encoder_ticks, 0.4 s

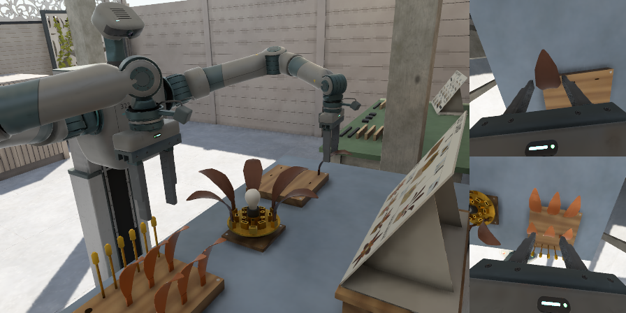R joints 110 58 -93 111 -75 99 -126, 535 -334 246, 0 0 -100, 0 -100 0, 62. L joints 111 55 -120 91 -78 78 31, 630 433 115, 0 0 -100, 0 -100 0, 73. Torso joints 665. Base. Camera 1031 -770 578, -53 77 -34, 83 55 -5
3301,2707,987,3315,1193,3170,615,62,3309,2677,688,3080,1156,2933,2402,73,665,0,0,2048

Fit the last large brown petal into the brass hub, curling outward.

3301,2707,987,3315,1193,3171,615,62,3307,2676,688,3082,1154,2930,2406,73,665,0,0,2048
